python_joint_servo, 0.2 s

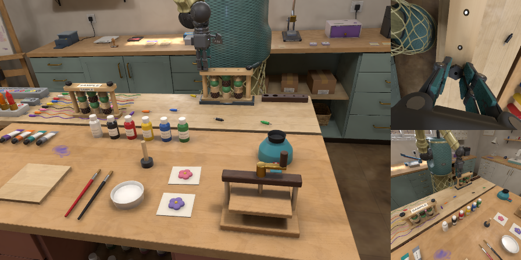R joints 150 1 40 119 -29 -42 141, 547 77 1026, 0 0 -100, 99 12 0, 28. Torso joints 610. Base. Camera 1735 662 1467, -75 -42 -51, -44 89 -7
arm.servo_j([2.624, 0.010, 0.692, 2.076, -0.509, -0.725, 2.463])
arm.gripper.move(0.028)
torso.move(0.610)
base.move(0.000, 0.000, 0.000)

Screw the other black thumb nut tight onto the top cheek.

arm.servo_j([2.626, 0.007, 0.689, 2.076, -0.503, -0.723, 2.474])
arm.gripper.move(0.042)
